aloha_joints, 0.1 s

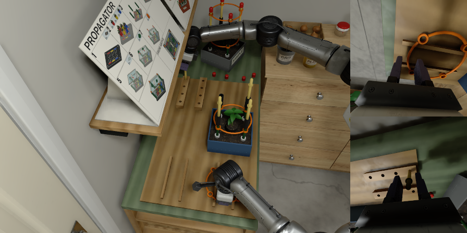R joints 96 49 -107 45 99 -69 11, 671 -566 129, 24 -6 -97, -25 -97 0, 32. L joints 79 25 -85 83 80 -90 43, 586 103 63, 0 0 -100, -26 -97 -1, 30. Torso joints 252. Base. Camera 726 545 1093, 1 -63 -77, -100 7 -7
[1.376, 0.430, -1.476, 1.451, 1.388, -1.565, 0.754, 0.32, 1.670, 0.855, -1.873, 0.794, 1.730, -1.205, 0.186, 0.34, 0.252, 0.000, 0.000, 0.000]

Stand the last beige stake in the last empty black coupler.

[1.376, 0.430, -1.476, 1.451, 1.389, -1.565, 0.754, 0.32, 1.672, 0.861, -1.875, 0.809, 1.722, -1.195, 0.196, 0.00, 0.252, 0.000, 0.000, 0.000]
